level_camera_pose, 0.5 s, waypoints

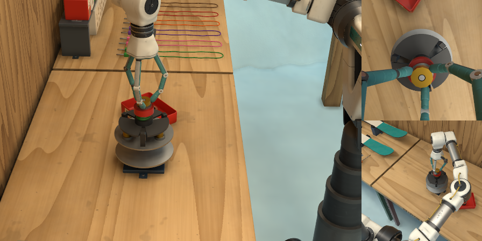R -87 870 1427, 0 100 -1, 71 -1 -71, 34, tips 0 -24 198, 23 8 199, -15 16 199. Camera 1082, 1 55 84, 100 -2 0
R478718607500600499571499429034t500500500i500500500m500500500

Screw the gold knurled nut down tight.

R479709607500600499570499429060t500487501i508509501m483504500
